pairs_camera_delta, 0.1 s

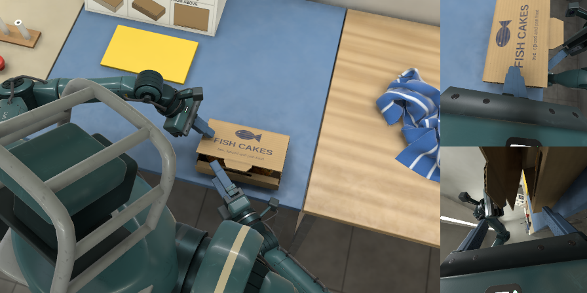R -9 69 1167, -51 -78 35, 3 40 92, 105. L -29 -35 1212, 64 49 59, -32 87 -37, 0. Base. Camera 1184, -3 -40 -91

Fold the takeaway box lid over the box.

R: position x=+29 y=+16 z=-12 rotation rx=-4.5 ry=+0.6 rz=+3.5 grip=-35 | L: position x=+0 y=+0 z=+0 rotation rx=+0.1 ry=+0.0 rz=+0.0 grip=+1 | base forward=+0 left=+0 turn_left=+0.0
